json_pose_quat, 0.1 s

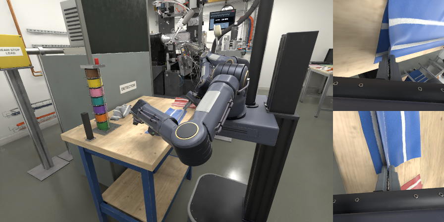R 369 -157 844, 60 11 -79, 79 1 61, 2. L 346 217 847, -16 -63 -76, 21 -77 60, 2. Base. Camera 12 847 1247, 42 -83 -37, -90 -44 -3
{"right": {"position": [0.369, -0.157, 0.844], "rotation": [0.191, 0.653, 0.684, 0.261], "gripper": 0.002}, "left": {"position": [0.346, 0.217, 0.847], "rotation": [0.328, 0.935, 0.075, -0.112], "gripper": 0.002}, "base": [0.000, 0.000, 0.000]}

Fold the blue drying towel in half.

{"right": {"position": [0.369, -0.158, 0.844], "rotation": [0.192, 0.653, 0.685, 0.261], "gripper": 0.000}, "left": {"position": [0.346, 0.218, 0.846], "rotation": [0.326, 0.936, 0.075, -0.110], "gripper": 0.000}}
